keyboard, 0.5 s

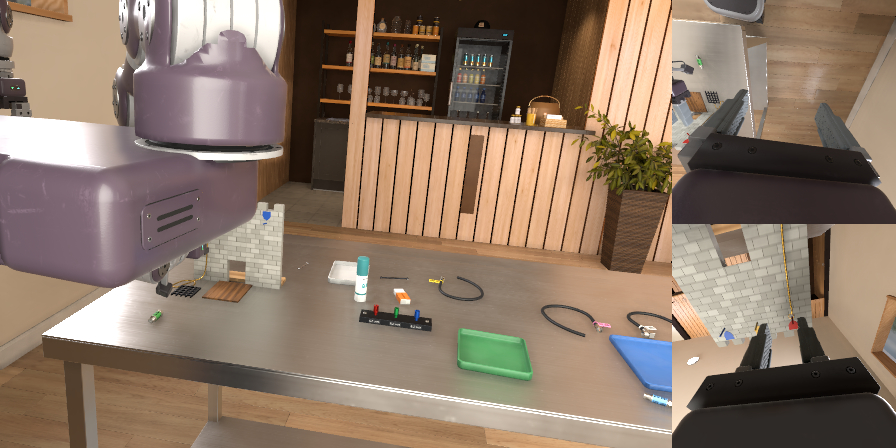R -256 298 1011, 17 1 99, -99 0 17, 38. L -588 146 908, 0 100 0, -96 0 28, 94. Camera 439, 2 26 97, 100 -7 0

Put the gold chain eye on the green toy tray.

R> a6 f20 w44 x6
